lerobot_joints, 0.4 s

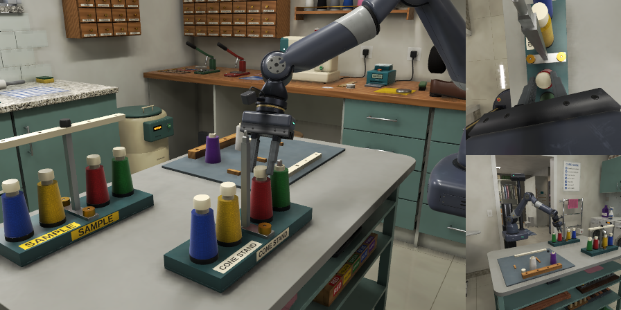R joints -41 49 67 27 53 -76, 450 449 955, -8 41 -91, 98 22 1, 31. Torso joints 522. Base. Camera -32 1207 1274, 56 -77 -31, -81 -59 -1
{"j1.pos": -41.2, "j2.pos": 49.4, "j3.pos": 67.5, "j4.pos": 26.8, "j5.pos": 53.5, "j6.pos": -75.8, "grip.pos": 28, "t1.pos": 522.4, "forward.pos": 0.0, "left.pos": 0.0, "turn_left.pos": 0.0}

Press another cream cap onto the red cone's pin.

{"j1.pos": -41.2, "j2.pos": 49.1, "j3.pos": 67.7, "j4.pos": 25.9, "j5.pos": 54.1, "j6.pos": -75.1, "grip.pos": 0, "t1.pos": 522.0, "forward.pos": 0.0, "left.pos": 0.0, "turn_left.pos": 0.0}
